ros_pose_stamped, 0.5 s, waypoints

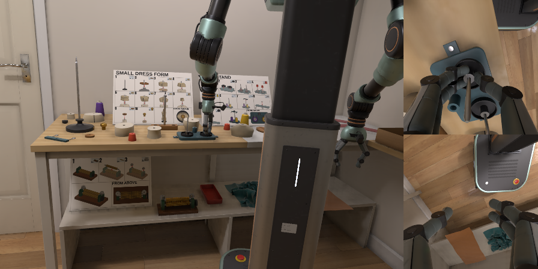R 111 -246 767, 0 0 -100, 0 100 0, 59, tips 0 -39 145, 12 38 146, -12 38 146. L 297 324 794, 0 0 -100, -100 5 0, 7, tips 0 12 145, 12 -10 146, -12 -12 147. Base. Camera -1035 200 1151, 96 10 -27, 12 -99 6
right_pose: {position: {x: 0.1114, y: -0.2461, z: 0.7669}, orientation: {x: 0.000, y: -1.000, z: -0.001, w: 0.001}}
right_gripper: {position: 0.0594}
right_thumb: {thumb_x: 0.0000, thumb_y: -0.0389, thumb_z: 0.1454}
right_index: {index_x: 0.0115, index_y: 0.0376, index_z: 0.1464}
right_middle: {middle_x: -0.0115, middle_y: 0.0376, middle_z: 0.1464}
left_pose: {position: {x: 0.2972, y: 0.3245, z: 0.7943}, orientation: {x: -0.688, y: 0.726, z: 0.000, w: 0.001}}
left_gripper: {position: 0.0066}
left_thumb: {thumb_x: 0.0000, thumb_y: 0.0125, thumb_z: 0.1454}
left_index: {index_x: 0.0115, index_y: -0.0105, index_z: 0.1460}
left_middle: {middle_x: -0.0115, middle_y: -0.0120, middle_z: 0.1465}
base: {forward: 0.0000, left: 0.0000, turn_left: 0.000}

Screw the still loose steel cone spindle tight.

right_pose: {position: {x: 0.1116, y: -0.2458, z: 0.7669}, orientation: {x: 0.000, y: -1.000, z: 0.000, w: 0.001}}
right_gripper: {position: 0.0598}
right_thumb: {thumb_x: 0.0000, thumb_y: -0.0392, thumb_z: 0.1455}
right_index: {index_x: 0.0115, index_y: 0.0379, index_z: 0.1464}
right_middle: {middle_x: -0.0115, middle_y: 0.0379, middle_z: 0.1464}
left_pose: {position: {x: 0.2988, y: 0.3281, z: 0.7947}, orientation: {x: -0.203, y: 0.979, z: -0.001, w: 0.000}}
left_gripper: {position: 0.0000}
left_thumb: {thumb_x: 0.0000, thumb_y: 0.0022, thumb_z: 0.1412}
left_index: {index_x: 0.0115, index_y: -0.0043, index_z: 0.1433}
left_middle: {middle_x: -0.0115, middle_y: -0.0043, middle_z: 0.1438}
base: {forward: 0.0000, left: 0.0001, turn_left: 0.000}
